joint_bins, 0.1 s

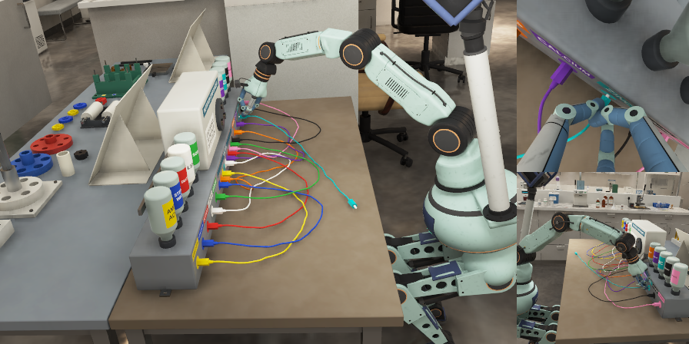R joints 33 34 58 27 53 38, 665 -319 61, 49 -1 -87, 14 -99 9, 5, tips 0 -6 146, -11 -6 127, -6 12 149. Torso joints 12. Base. Camera 381 1470 767, 12 -87 -47, -99 -9 -9

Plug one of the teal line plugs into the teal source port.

128 128 128 128 128 128 36 128 118 130 128 128 128 120 137 131 128 128 128 128
